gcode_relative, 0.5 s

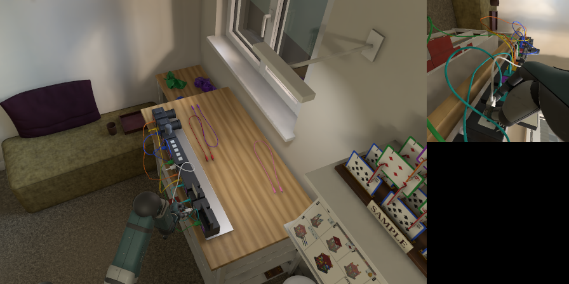R 427 -453 843, -5 -76 -65, 100 -6 0, 7, tips 15 31 124, 16 60 125, 7 45 63. Base. Camera -355 -79 2351, 55 -36 -75, -51 -86 4

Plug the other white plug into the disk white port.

G91 G1 X-0.7 Y-3.6 Z-2.3 A-1.1 B0.3 C0.2 S0.0
